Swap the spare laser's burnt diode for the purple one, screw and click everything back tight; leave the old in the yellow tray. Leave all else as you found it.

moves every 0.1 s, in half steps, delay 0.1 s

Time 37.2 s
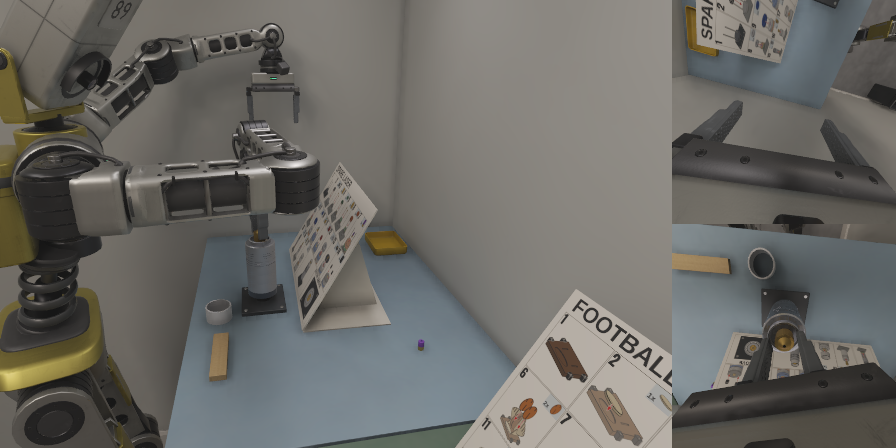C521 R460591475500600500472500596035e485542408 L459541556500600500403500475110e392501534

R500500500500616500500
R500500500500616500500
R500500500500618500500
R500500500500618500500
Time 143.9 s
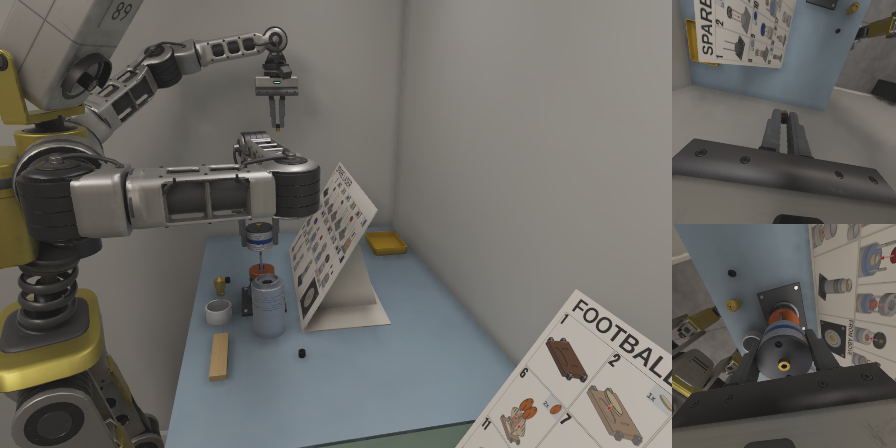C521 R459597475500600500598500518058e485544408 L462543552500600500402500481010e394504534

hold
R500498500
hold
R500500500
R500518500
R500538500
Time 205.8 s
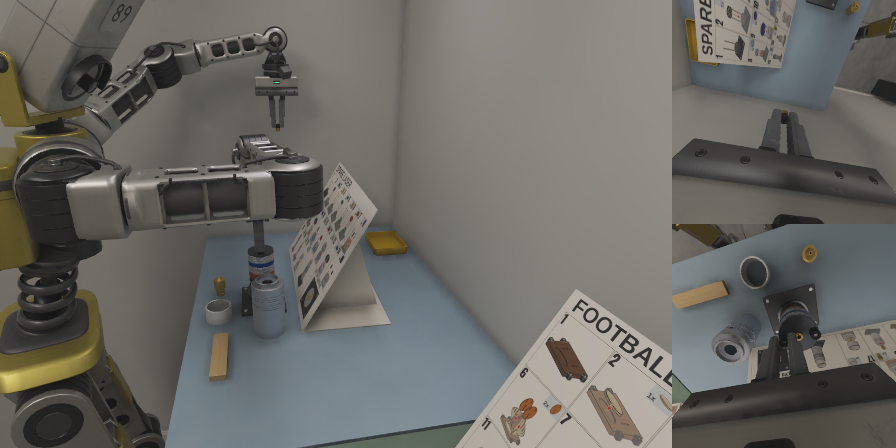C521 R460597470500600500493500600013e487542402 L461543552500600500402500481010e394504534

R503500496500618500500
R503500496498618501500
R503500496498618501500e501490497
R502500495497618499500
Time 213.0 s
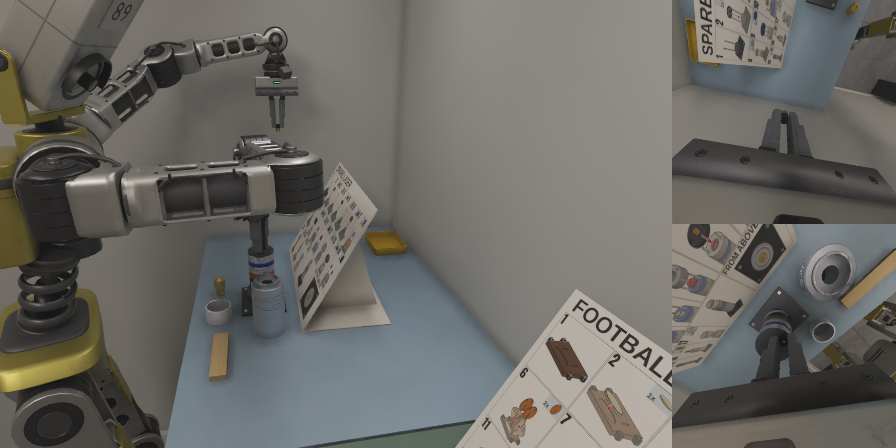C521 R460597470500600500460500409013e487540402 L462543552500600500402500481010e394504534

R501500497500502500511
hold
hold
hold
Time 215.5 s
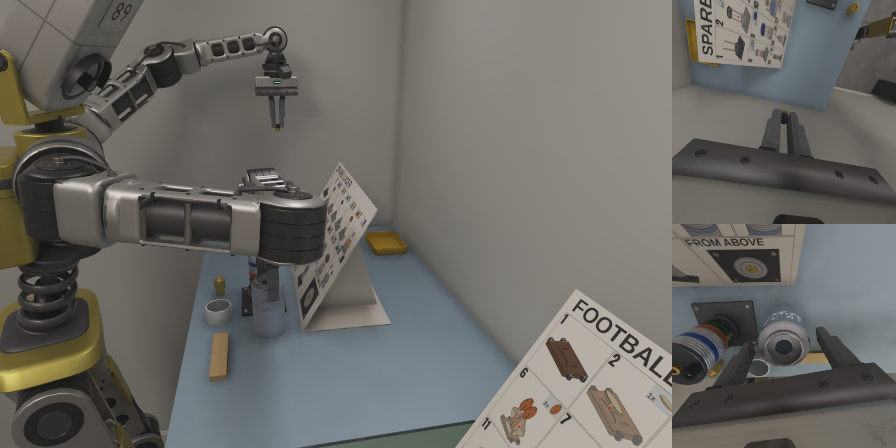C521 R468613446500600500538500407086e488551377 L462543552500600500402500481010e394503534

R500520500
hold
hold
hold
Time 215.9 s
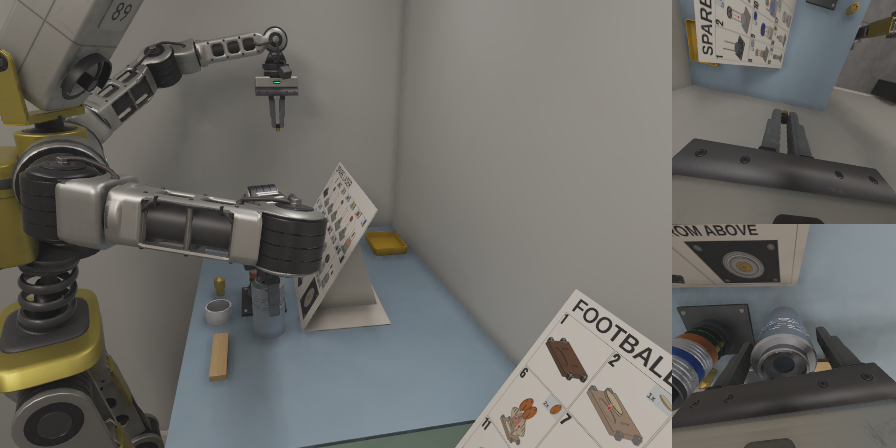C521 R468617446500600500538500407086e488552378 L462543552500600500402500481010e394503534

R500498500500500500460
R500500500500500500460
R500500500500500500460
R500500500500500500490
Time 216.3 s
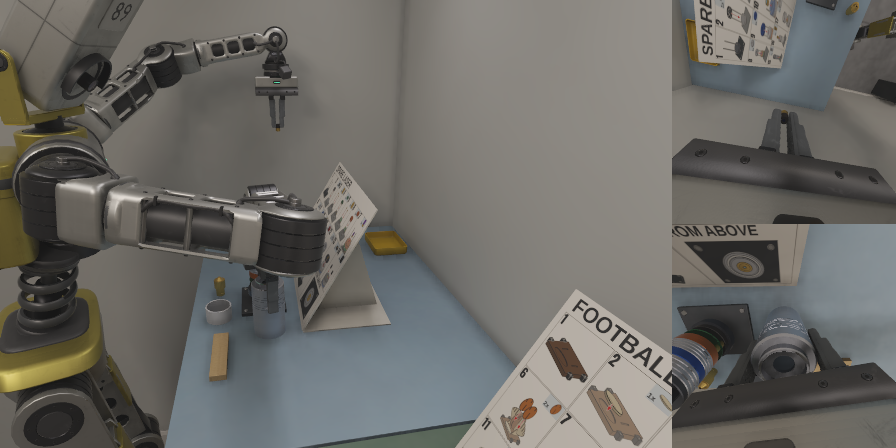C521 R468617446500600500538500407066e488552378 L462543552500600500402500481010e394503534

R500500500500500500490
R500500500500500500490
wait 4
R500480500500492500500e502484499
R500454500500480500500e503468501
R499422503500460500500
R498400505500442500500
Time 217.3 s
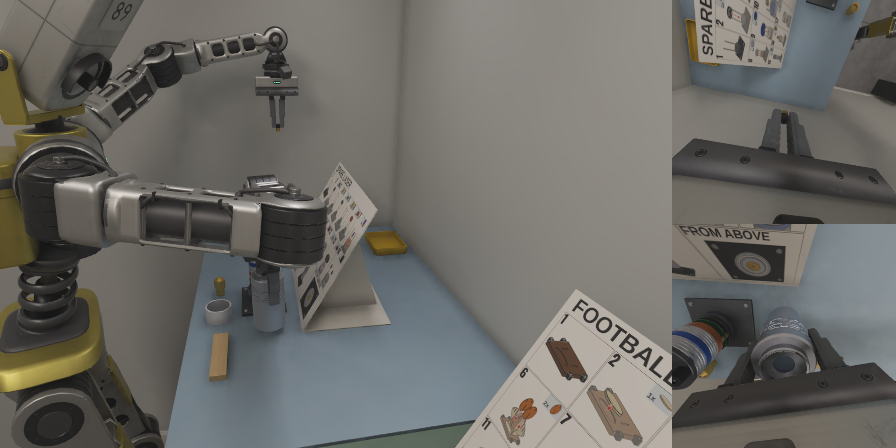C521 R468607446500600500552500415066e488546377 L462543552500600500402500481010e394504534

R497388511500434500500
R495386516498432501500
R494396523498434501500
R492410531500440500500
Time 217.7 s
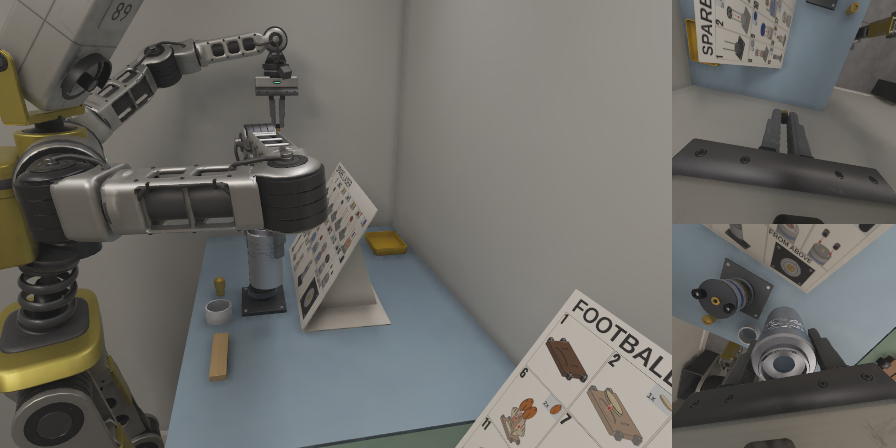C521 R467583450500600500587500451066e488535381 L462543552500600500402500481010e394503534

R489432540500450500500
R487452548500456500500
R483474559500456500500
R480492569500454500500
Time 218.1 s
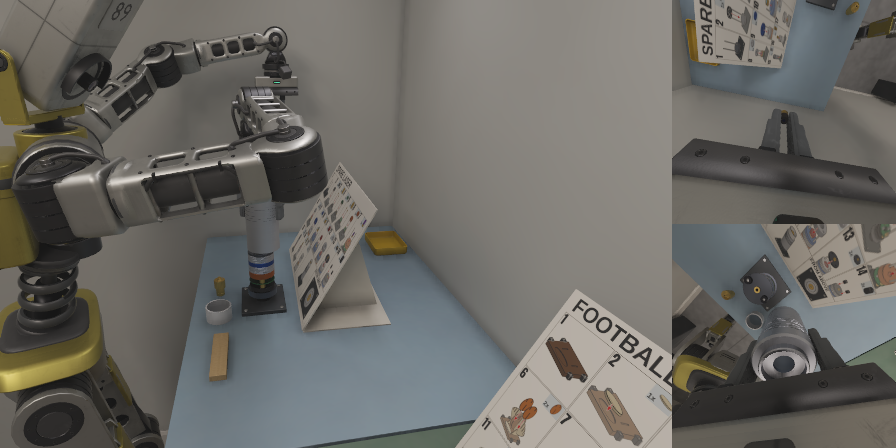C521 R464573458500600500598500481066e488531390 L462543552500600500402500481010e394503534

R477508576502452499500
R477520573502452499500
R487526548503466501500
R495526521501480502500
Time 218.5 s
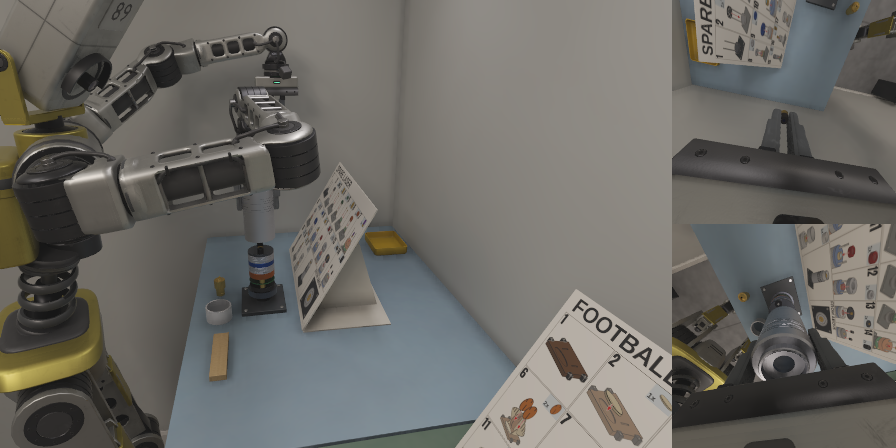C521 R460576474500600500598500518066e485532407 L462543552500600500402500481010e394503534

R499516503
hold
hold
hold
hold
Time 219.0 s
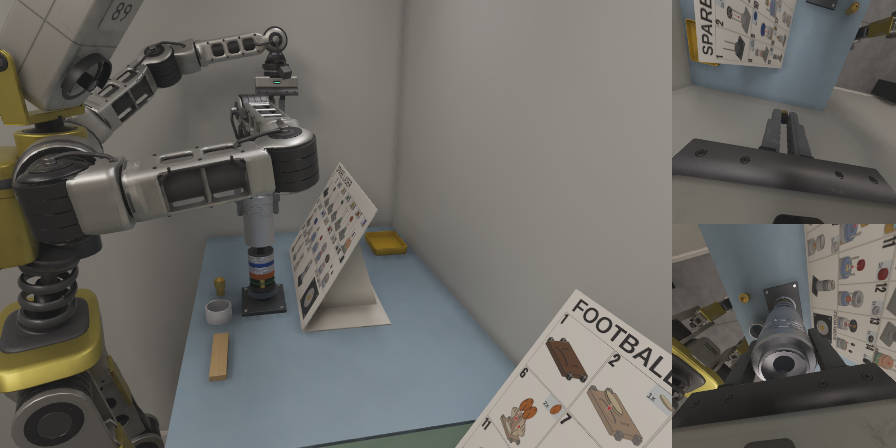C521 R459578475499600500598501521066e485533408 L462543552500600500402500481010e394503534

R500506500
R500516500
R502522499
R502522499
R500520500
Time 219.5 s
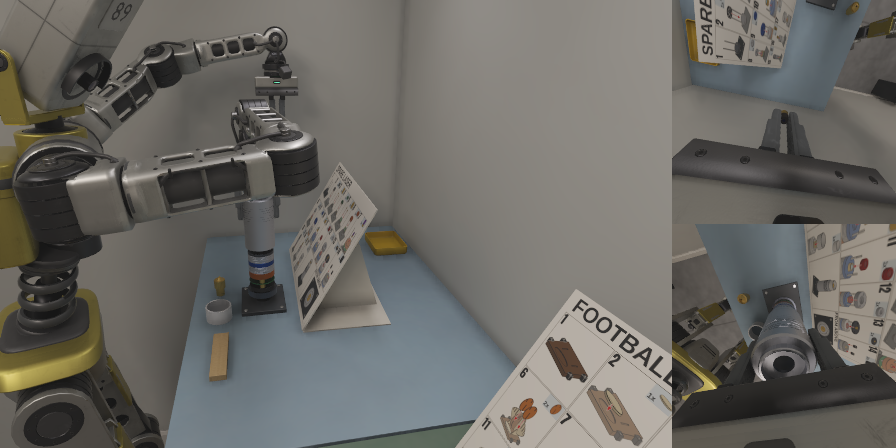C521 R460582475500600500598500521066e485536408 L462543552500600500402500481010e394503534

R498516501
hold
R499502498
hold
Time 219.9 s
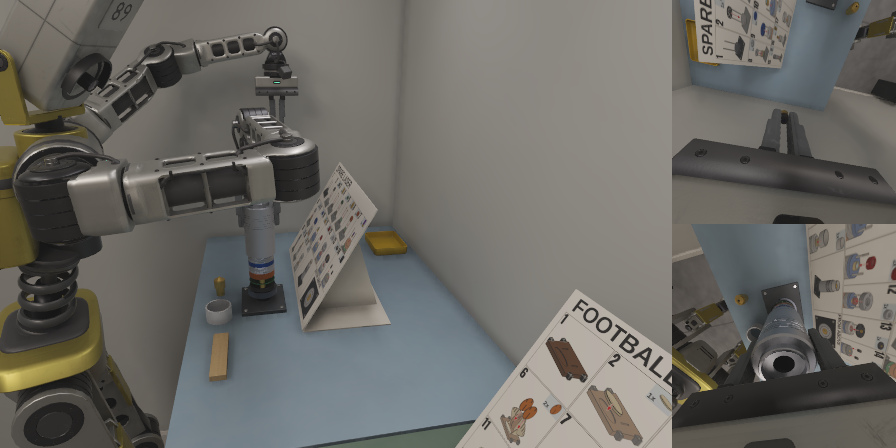C521 R460585475500600500598500521066e485537408 L462543552500600500402500481010e394503534

hold
R500516500
R500534500
R500546500
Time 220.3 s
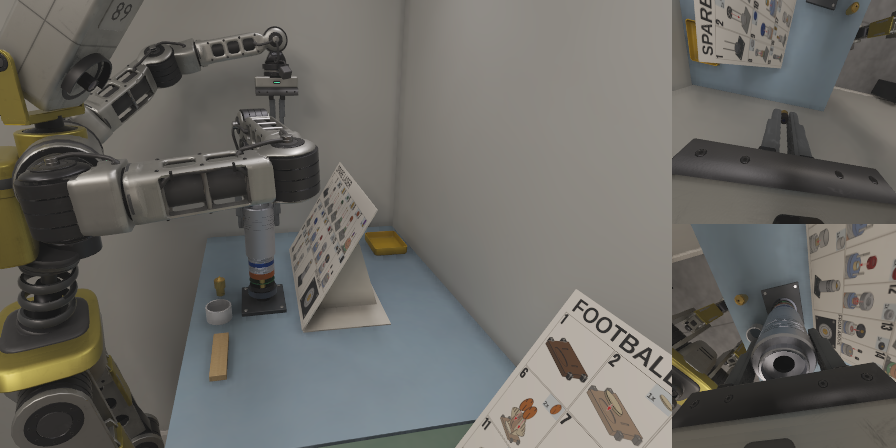C521 R459587475499600500598501521066e485539407 L462543552500600500402500481010e394503534

R500548500e502518499
R500550500e500518500 Le500500500
R500548500
R500546500
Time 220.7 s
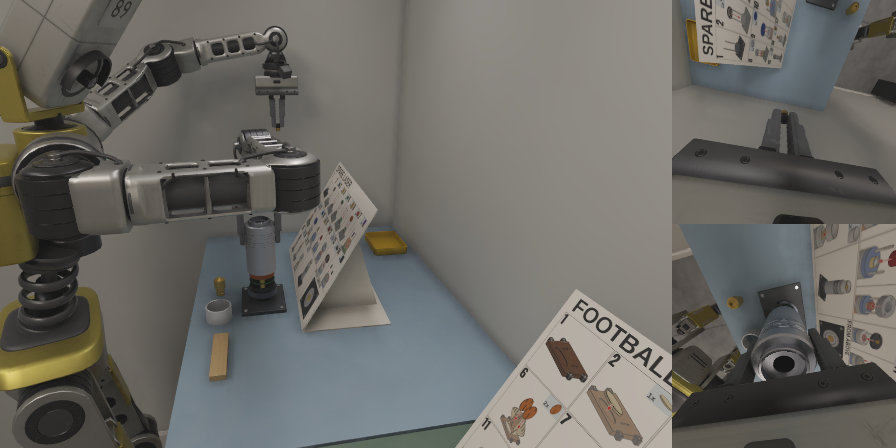C521 R460597475500600500598500521066e485542407 L462543552500600500402500481010e394503534

R500540500
R499530498
R500518500
R500508500
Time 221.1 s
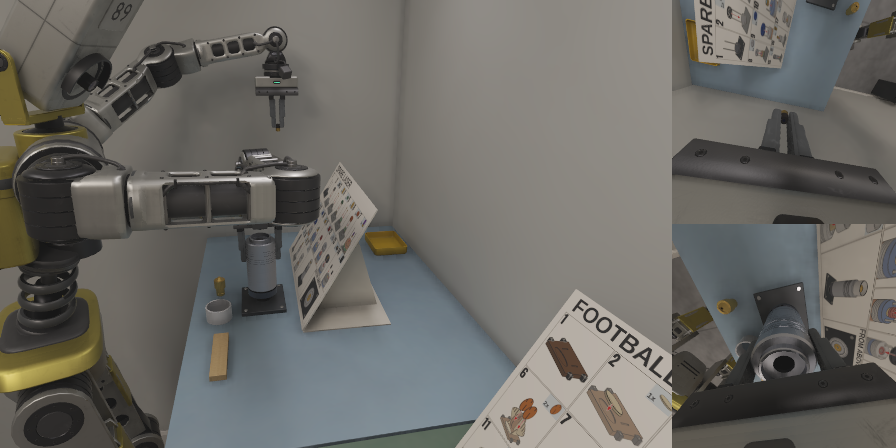C521 R460606475500600500598500521066e485547407 L462543552500600500402500481010e394503534

hold
hold
R500504500500500500513
hold
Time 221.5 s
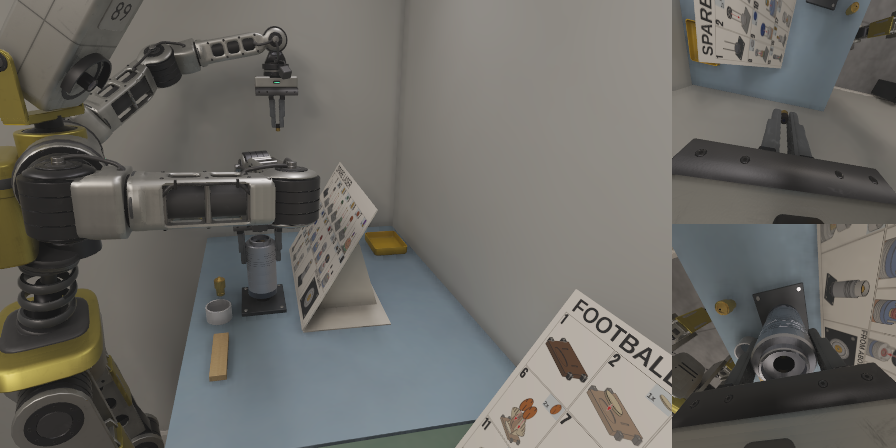C521 R460607475500600500598500521066e485547407 L462543552500600500402500481010e394503534

hold
hold
hold
hold
R500474500
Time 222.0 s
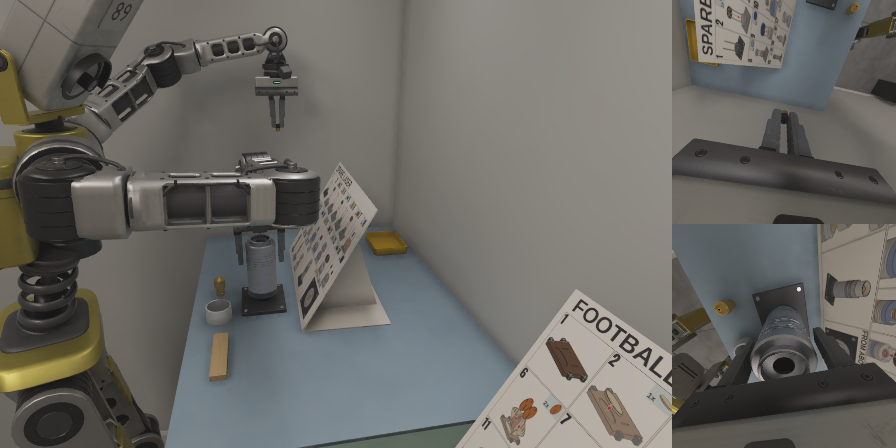C521 R460607475500600500598500521079e485547407 L462543552500600500402500481010e394503534

R500446500500498500500
R500424500500494500500
R497418504500488500500
R493440517500476500500
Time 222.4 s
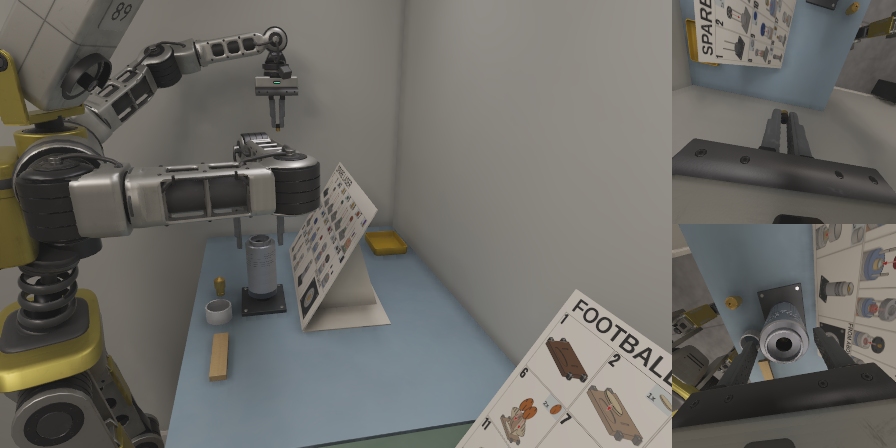C521 R459592475500600501597500526079e485540407 L462543552500600500402500481010e394503534

R485472533498464501468
R470502541498450501500
R451524540500440500500
R427540525502428499500
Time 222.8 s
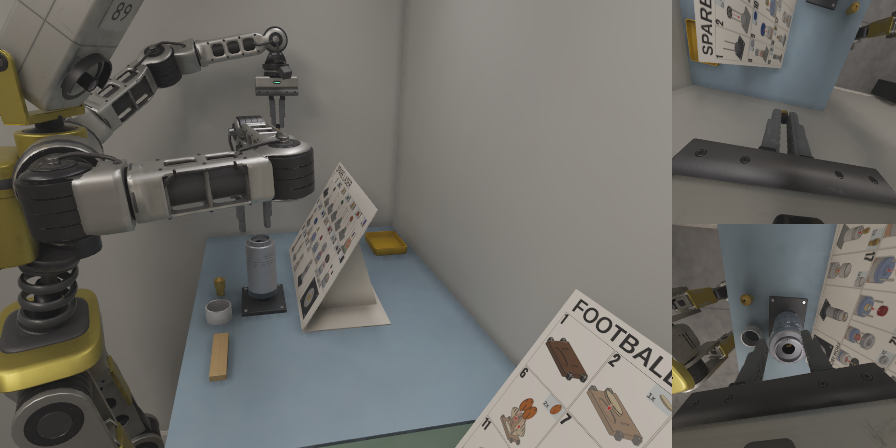C521 R453591483499600500581501558047e482540417 L462543552500600500402500481010e394503534

R412548508502420499500
R418556495500420500500
R434562490500424500500
R455574492500428500500
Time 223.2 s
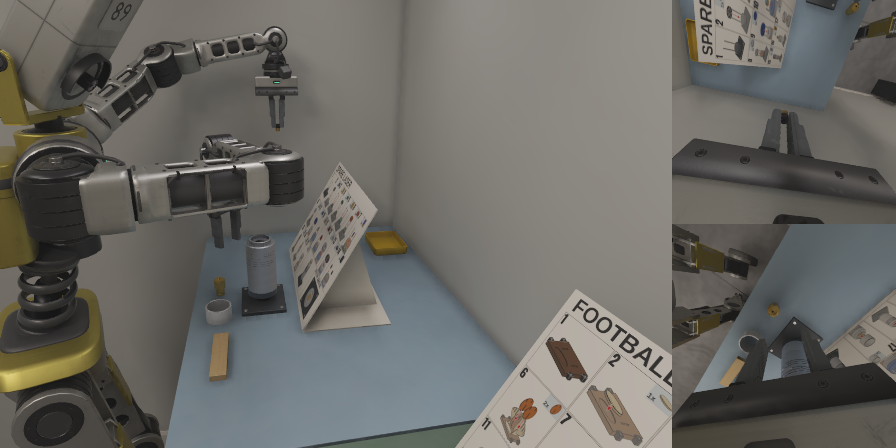C521 R436603483500600500535500594047e477546424 L462543552500600500402500481010e394503534

R472582494500432500500
R487566498501450502500
R496540500501472502500
R500518500500488500500
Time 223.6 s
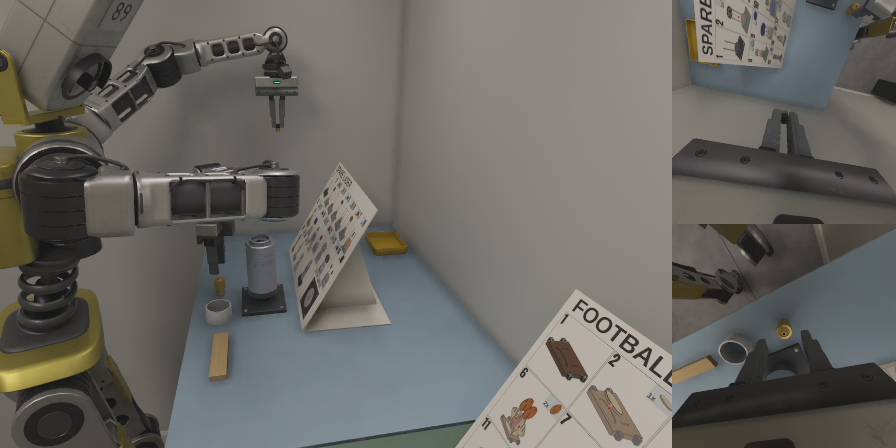C521 R432617483500600500497500600047e476553426 L462543552500600500402500481010e394503534

hold
R500500500
hold
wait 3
R500514500
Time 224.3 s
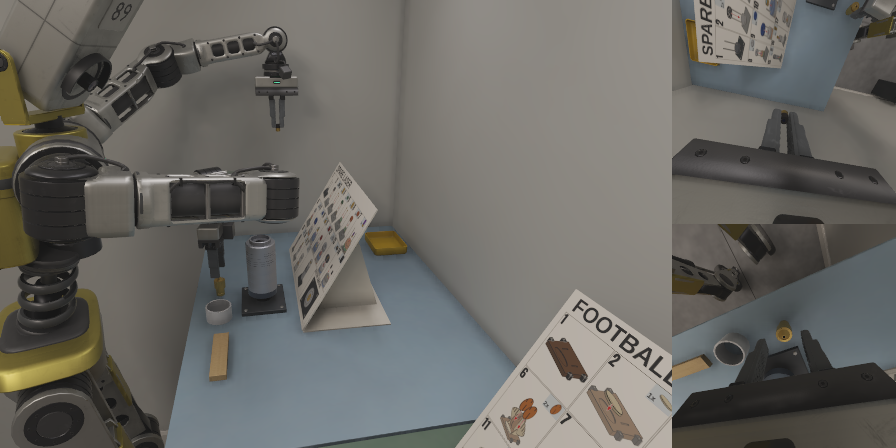C521 R432618483500600500496500600047e476553426 L462543552500600500402500481010e394503534

R502530499
R502534499
R500530500
R498518501
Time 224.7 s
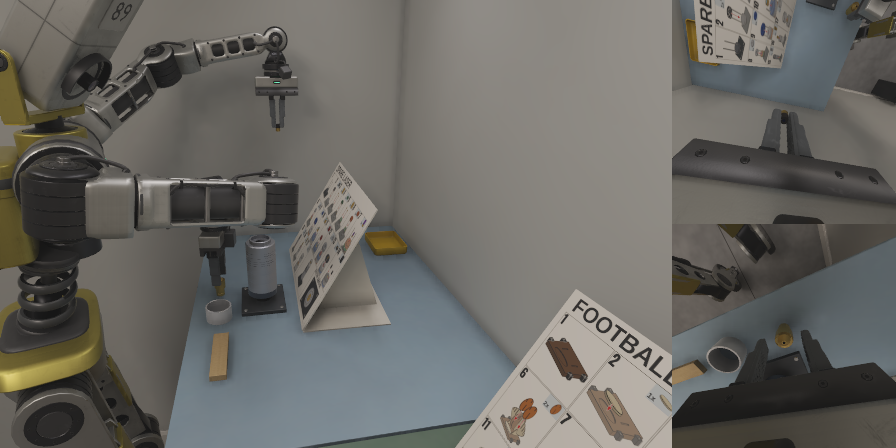C521 R432624482500600500496500600047e475556426 L462543552500600500402500481010e394503534

R500506500
hold
hold
R500500500500500500460
R500500500500500500460
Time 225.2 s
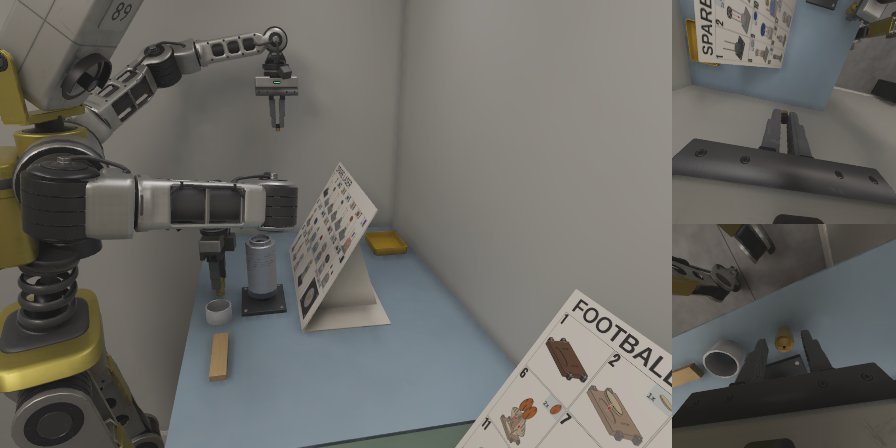C521 R432625482500600500496500600047e475557426 L462543552500600500402500481010e394503534

R500500500500500500460
hold
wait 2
R499476498500492500500
R500450496500480500500
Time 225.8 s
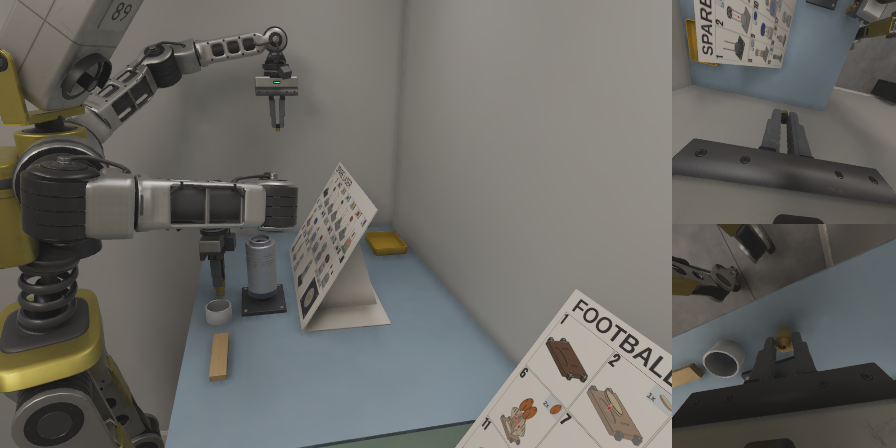C521 R432625482500600500495500600024e475556426 L462543552500600500402500481010e394504534

R499426480500462500500
R498416462500448500500
R498426440500444500500
R498446424500446500500
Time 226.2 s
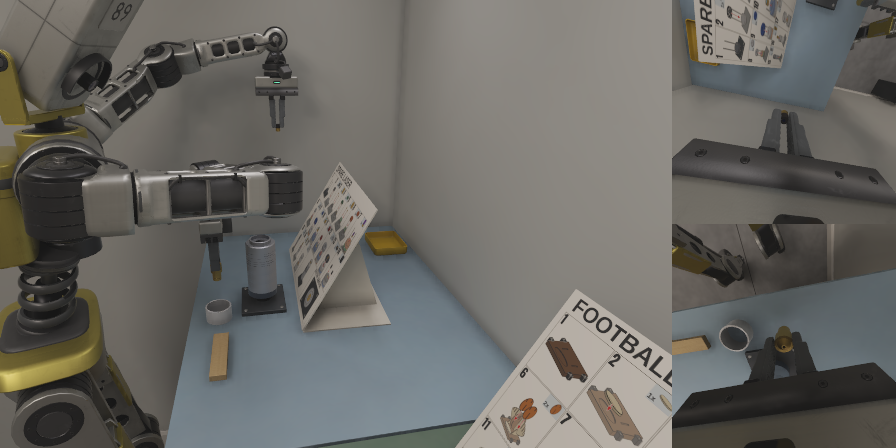C521 R432609477500600501465499594024e480546421 L462543552500600500402500481010e394503534

R503460424500452500500
R508462435497456499500
R520458453497458499500
R531450473498460501500
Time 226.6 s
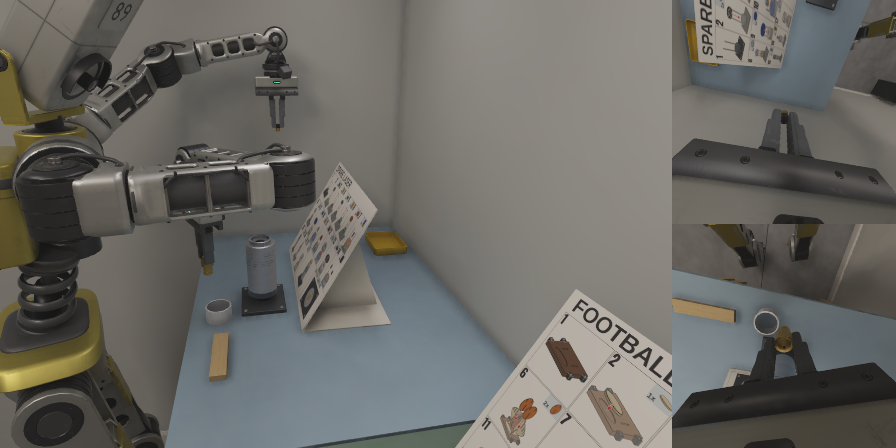C521 R433599461500600500434500575024e485540409 L462543552500600500402500481010e394504534

R545438495498456501500
R556430516500448500500
R568424539500438500500
R573426552499434498500
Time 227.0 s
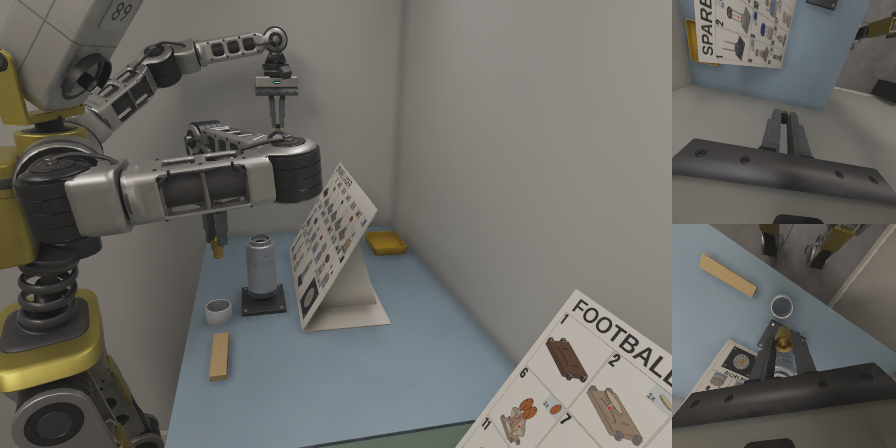C521 R441587461500600500414500551024e486536404 L462543552500600500402500481010e394503534

R566444553499440498500
R556470550502448499500
R540510538502456499500
R528542524499462498500
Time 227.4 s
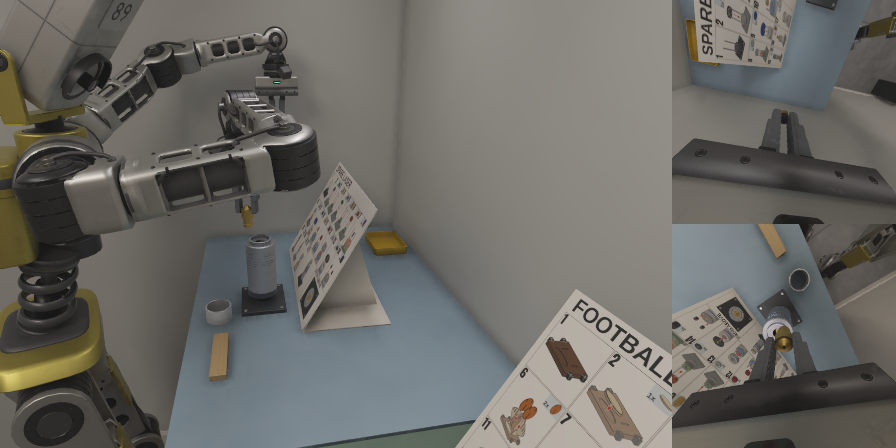C521 R457575473499600500400499505024e485533407 L462543552500600500402500481010e394503534

R513548511500472500500
R505538504502482499500
R500520500502490499500
R498506501
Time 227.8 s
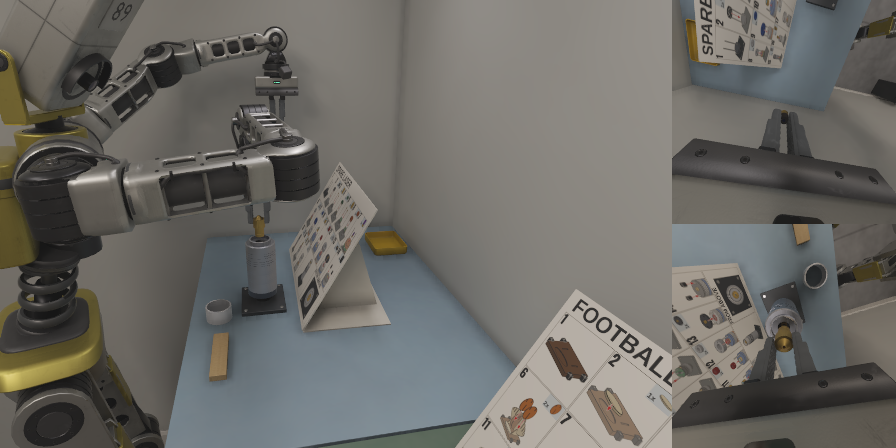C521 R460585475500600500401500486024e485538408 L462543552500600500402500481010e394503534

hold
R500500500
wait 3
R500504500
R500512500
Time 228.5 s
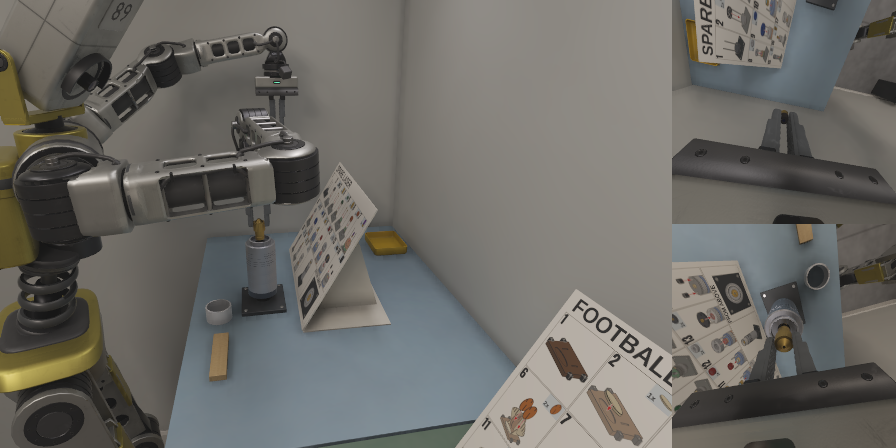C521 R460585475500600500401500486024e485538408 L462543552500600500402500481010e394503534

R500514500
R500514500
R500516500
R502522499
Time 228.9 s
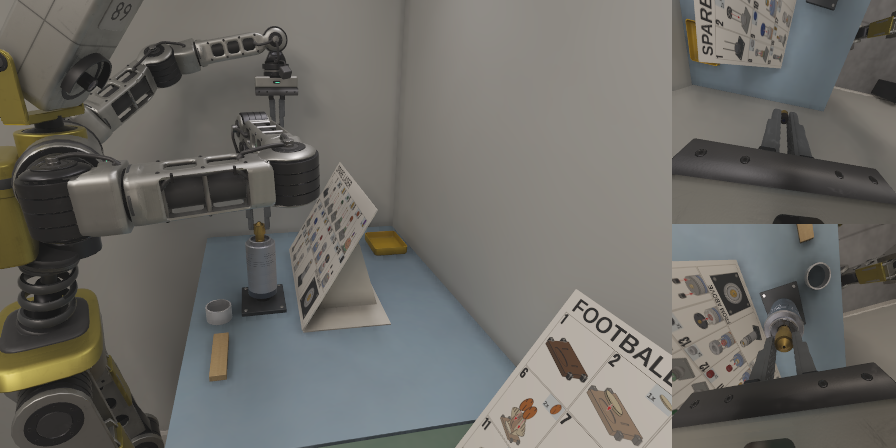C521 R460587475500600501401500486024e485539407 L461542552500600500402500481010e394503534

R502530499
R500536500
R500534500
R500530500
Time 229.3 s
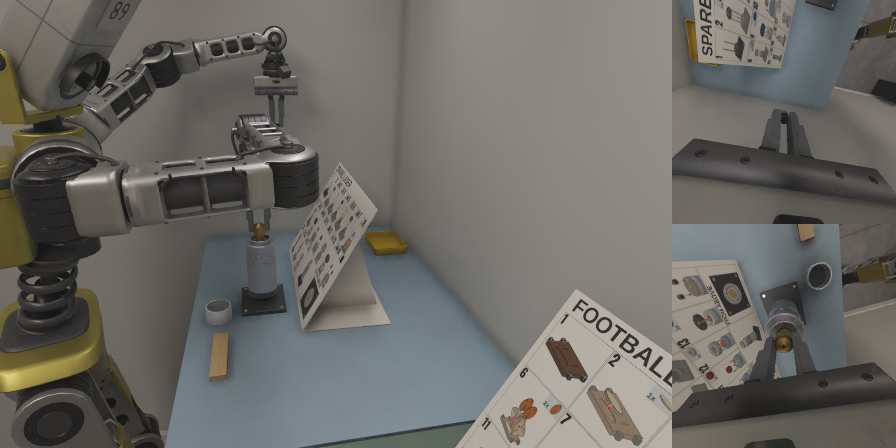C521 R460588475500600501401500486023e485540407 L461542552500600500402500481010e394503534

hold
hold
R500512504
R500498504
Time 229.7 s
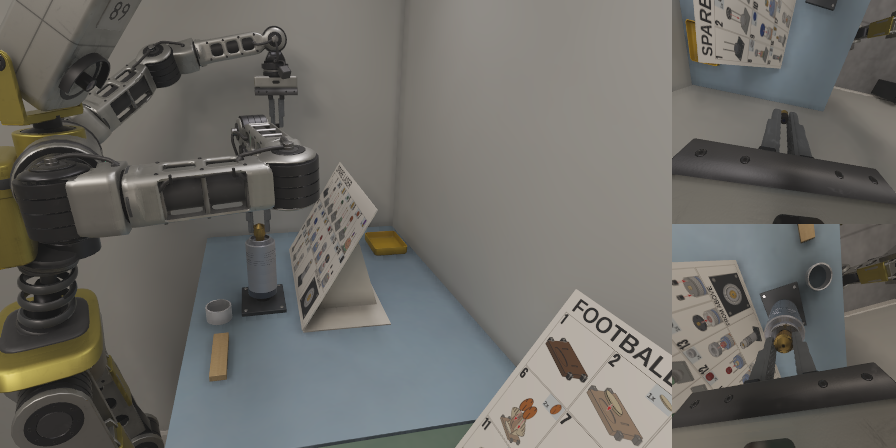C521 R460588474500600501401500486024e485540407 L461543552500600500402500481010e394504534

R500494504
R499494503
hold
R499496503
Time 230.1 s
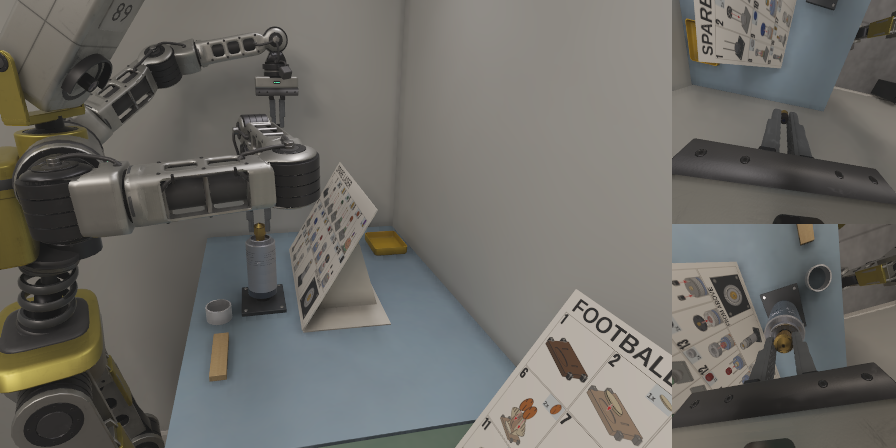C521 R460587475500600500401500486024e485539407 L462543552500600500402500481010e394504534

hold
hold
R500506500
R499512503
R499510503
